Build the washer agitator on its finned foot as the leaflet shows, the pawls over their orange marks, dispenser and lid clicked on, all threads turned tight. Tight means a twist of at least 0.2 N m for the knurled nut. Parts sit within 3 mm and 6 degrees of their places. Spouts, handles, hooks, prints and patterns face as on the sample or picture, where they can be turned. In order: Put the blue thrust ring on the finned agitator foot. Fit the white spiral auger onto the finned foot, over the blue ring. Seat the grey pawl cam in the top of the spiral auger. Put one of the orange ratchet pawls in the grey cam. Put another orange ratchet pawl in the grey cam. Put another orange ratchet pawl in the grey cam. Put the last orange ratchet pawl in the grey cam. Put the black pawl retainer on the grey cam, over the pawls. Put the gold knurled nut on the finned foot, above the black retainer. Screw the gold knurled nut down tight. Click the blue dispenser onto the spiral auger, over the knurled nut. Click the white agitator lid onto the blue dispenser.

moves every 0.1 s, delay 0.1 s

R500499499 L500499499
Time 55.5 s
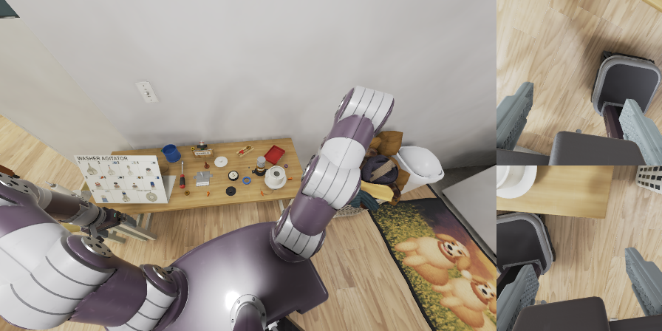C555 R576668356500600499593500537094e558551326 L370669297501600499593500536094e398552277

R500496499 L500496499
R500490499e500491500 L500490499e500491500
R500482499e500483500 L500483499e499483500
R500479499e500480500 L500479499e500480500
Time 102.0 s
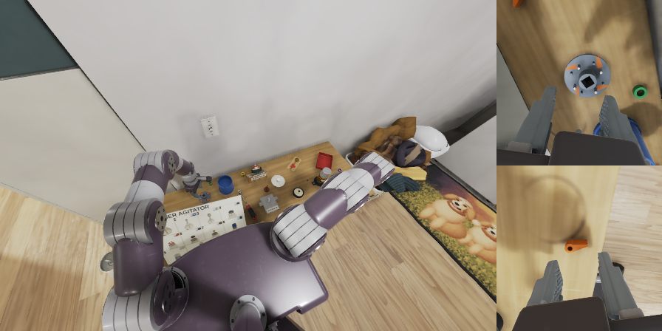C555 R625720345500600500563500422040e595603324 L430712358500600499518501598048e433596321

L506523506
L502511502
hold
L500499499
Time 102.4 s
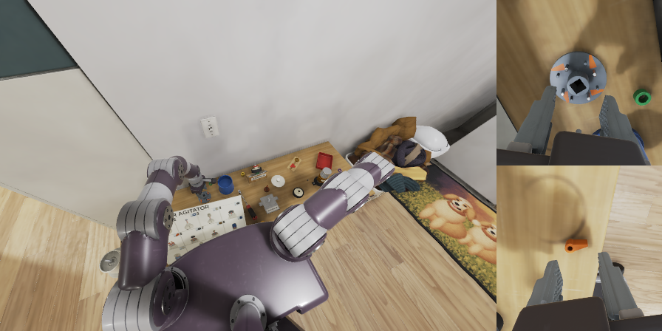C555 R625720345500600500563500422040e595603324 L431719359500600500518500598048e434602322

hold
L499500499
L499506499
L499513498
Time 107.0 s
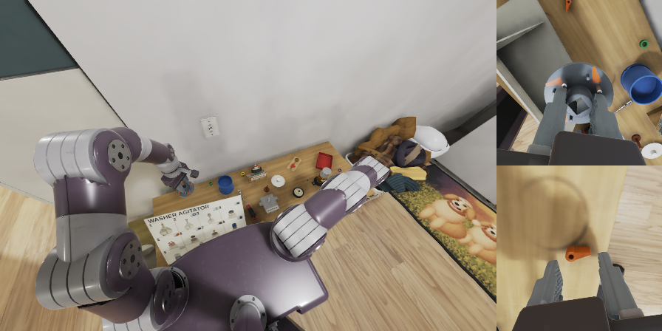C555 R625726346500600499564500423040e595611324 L428658338499600500540500592027e434547293

R499508499
R500503499
R500500499
hold
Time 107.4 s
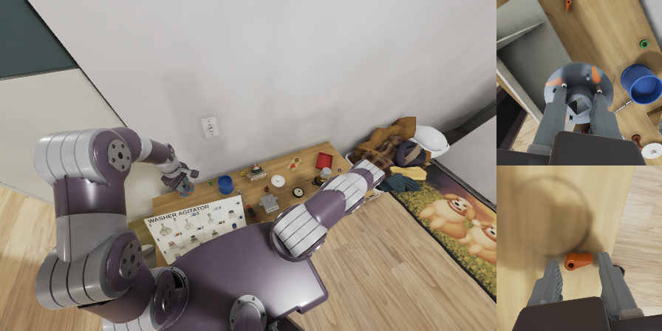C555 R625729346500600500564500423040e594613324 L428658338499600500540500592027e434547293

R499499499500500500482
hold
hold
hold
R500499499501500500494
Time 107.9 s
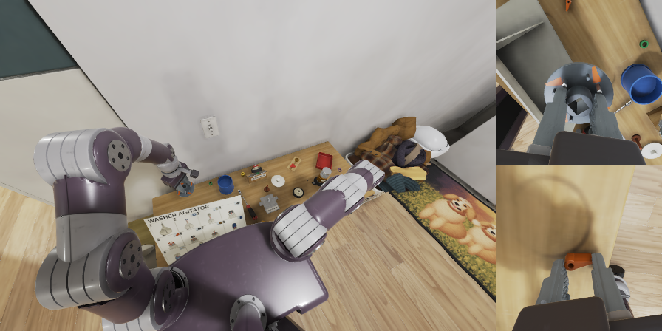C555 R625729346500600499564500423027e594613324 L428658338499600500540500592027e434547293

hold
R499499498500500500500
hold
hold
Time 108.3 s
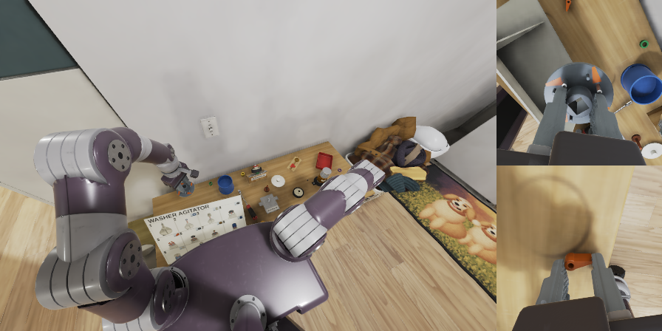C555 R625729346500600500564500423027e594613324 L428658338499600500540500592027e434547293

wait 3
R499499499
hold
hold
R498492499
R497485499500499500500
R491480499500496500500
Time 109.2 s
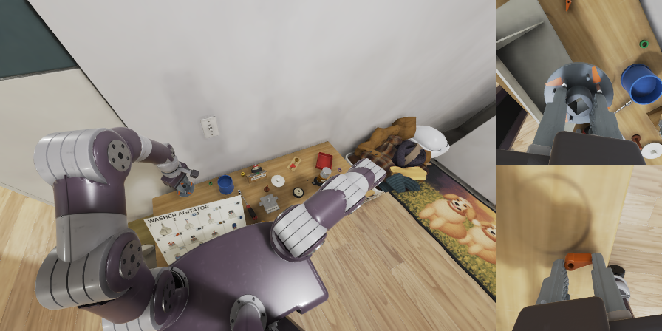C555 R624726346500600500564500424027e594610324 L428658338499600500540500592027e434547293

R483478499500491500500
R470480499500484500500
R458484499500479500500
R452486499500476500500
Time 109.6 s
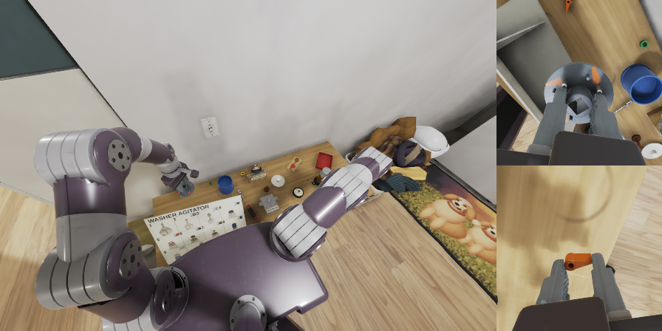C555 R612718346501600500580500440027e590597328 L428658338499600500540500592027e434547293

R450486499499475501500
R450486498499474501500
R450486498500474501500
R452486499500476501500
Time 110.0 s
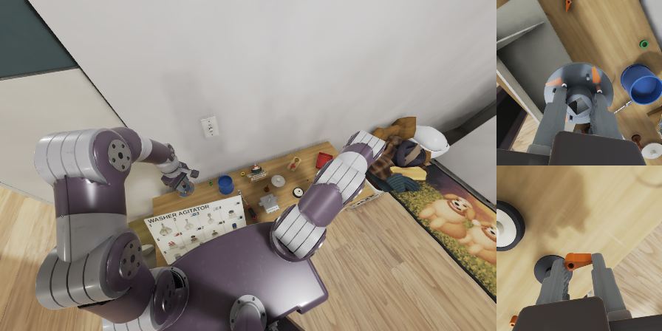C555 R590712346500600500597500475027e580587335 L428658338499600500540500592027e435547293

R455487499500477500500
R465491499500482500500
R477494499500488500500
R489496499500494501500
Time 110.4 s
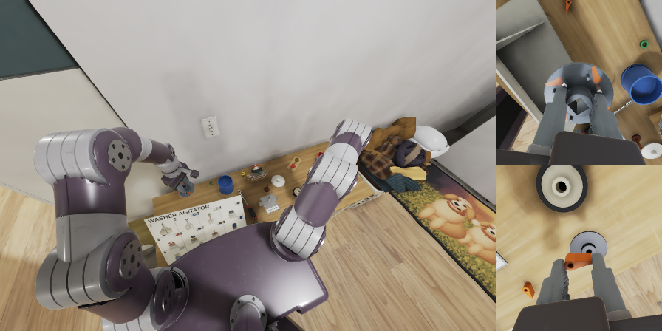C555 R575708346501600501600499502027e571582339 L429658338499600500540500592027e435547293

R496498499
hold
R500499499500500500500
hold
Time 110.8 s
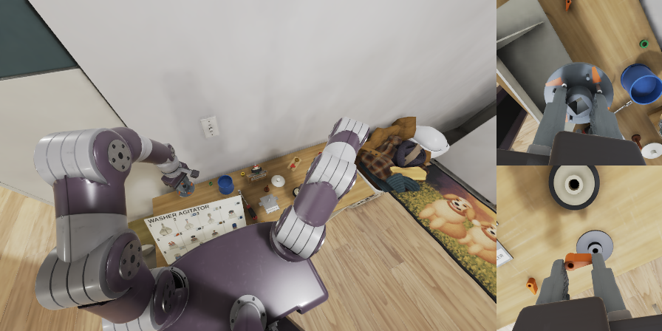C555 R574708346500600500600500504027e570581340 L428658338499600500540500592027e435547293

hold
B499500500
B491500500
B476500500
B462500500
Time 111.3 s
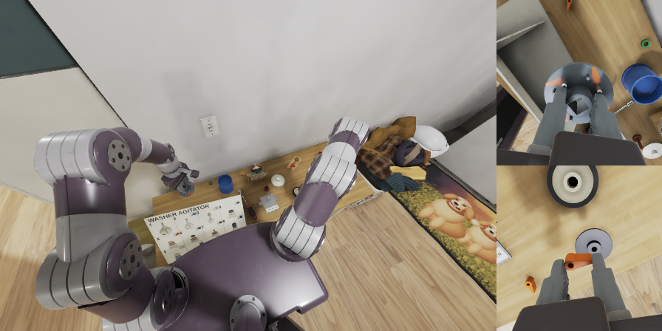C555 R575708344500600499600500504027e572581336 L429658336500600499540501592027e436546290

B452500501
B450500501
B455500500
B467501500
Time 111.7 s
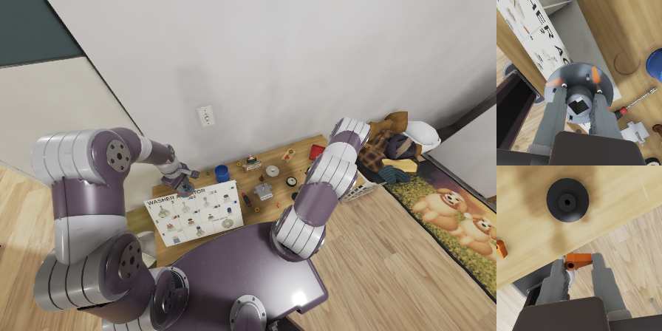C555 R574707347500600501600500504027e570581342 L428657338499600501540500592027e434546295

R497501505 B483501500
B496503500
B501509500
B501519500
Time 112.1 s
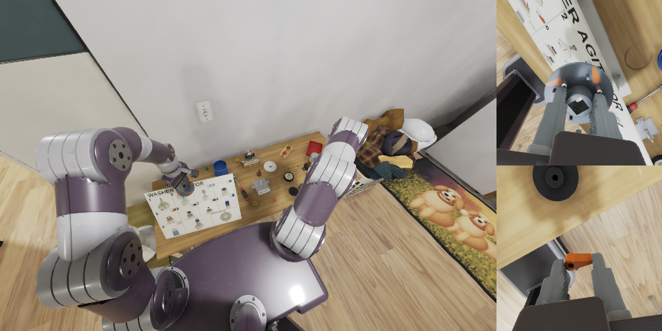C555 R573708346500600500600500504027e569582339 L428658338499600500540501592027e433547293

B500529500
B500537500
B500545500
B500552500
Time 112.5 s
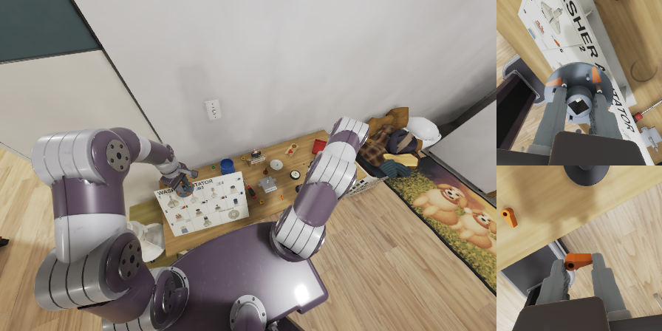C555 R573707346500600500600500504027e569581340 L428657337499600500540500592027e433546293

B500558499
B500561499
B500564500
B500566500
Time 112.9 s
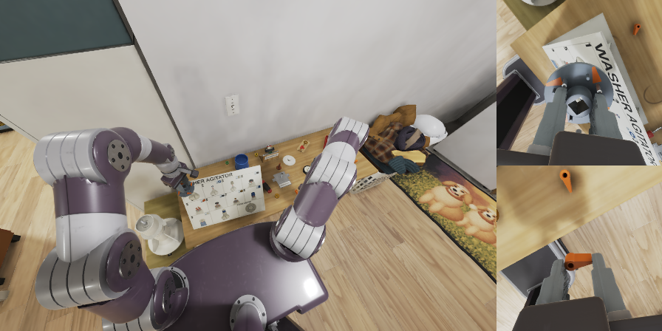C555 R574708345500600500600500504027e570581339 L428658337499600500540500592027e434547293

B500567500
B501566500
B501564499
B500560499
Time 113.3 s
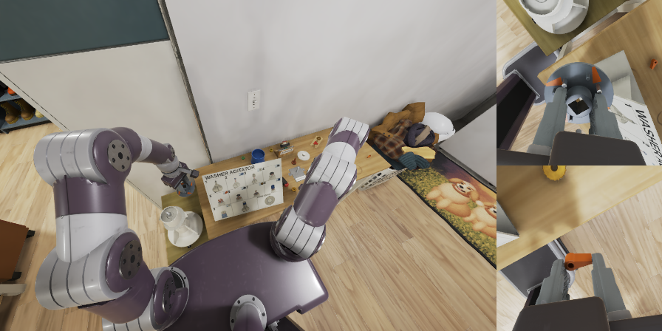C555 R574707346500600500600500504027e571582340 L429658338500600500540500592027e435547293

B500555500
B500548500
B500541500
B500533500
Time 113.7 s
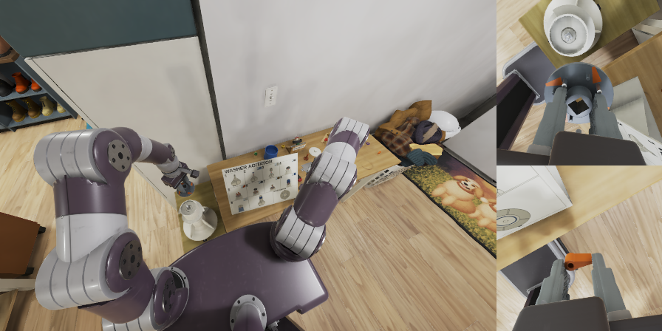C555 R575707346500600500600500504027e572582340 L429658338500600500540500592027e436547294

B500524500
B500515500
hold
hold
